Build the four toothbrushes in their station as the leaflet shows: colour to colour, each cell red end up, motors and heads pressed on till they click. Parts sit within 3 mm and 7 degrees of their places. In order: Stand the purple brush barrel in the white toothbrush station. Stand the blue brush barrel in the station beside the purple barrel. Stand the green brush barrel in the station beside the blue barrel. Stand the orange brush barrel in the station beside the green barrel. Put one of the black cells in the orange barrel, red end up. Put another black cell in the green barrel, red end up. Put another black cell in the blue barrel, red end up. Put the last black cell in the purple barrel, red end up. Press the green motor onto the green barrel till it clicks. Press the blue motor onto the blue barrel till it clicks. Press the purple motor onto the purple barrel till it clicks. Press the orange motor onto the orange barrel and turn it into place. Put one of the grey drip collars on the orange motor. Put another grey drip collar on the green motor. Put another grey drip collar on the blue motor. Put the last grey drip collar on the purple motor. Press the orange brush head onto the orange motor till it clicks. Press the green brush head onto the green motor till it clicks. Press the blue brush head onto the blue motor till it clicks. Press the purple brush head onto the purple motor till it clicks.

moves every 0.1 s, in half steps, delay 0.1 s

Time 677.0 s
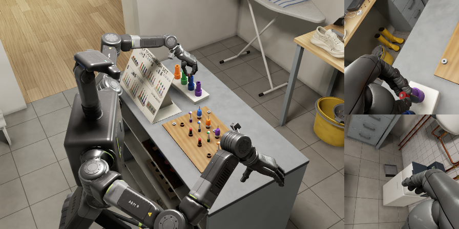C543 R566748442500600500600500505096t515488623i521606624m504606625r487607622l472604602e493734388 L511795661500600500400500503004t515463624i524447625m506442625r490458556l478458551e418734632

L477484604500478500500
L480492594502482501500
L484500581503486500500
L487512558503490500500
L491520535502494501500
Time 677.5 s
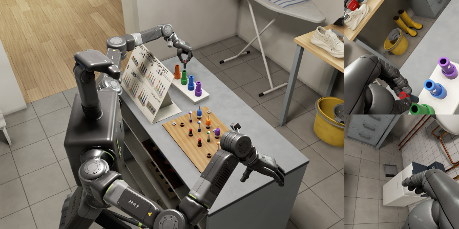C543 R566748443500600500600500505096t515488623i521606624m504606625r487607622l472604602e493734388 L506793684500600500401500487004t515463624i524447625m506442625r490458556l478458551e425739632

L494522516
L496520505
L498512499
L498502499501498498500
hold
